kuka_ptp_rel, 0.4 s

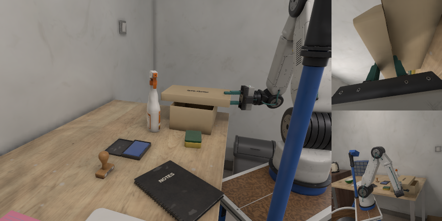R joints 36 20 141 79 94 -71, 624 -43 137, 42 91 0, -1 0 -100, 35. Camera -82 641 402, 84 -43 -34, -45 -89 2

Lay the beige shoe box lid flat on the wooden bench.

PTP_REL {A1 -6.57, A2 -5.75, A3 -4.95, A4 2.94, A5 -4.61, A6 12.43}
GRIP(0.0)
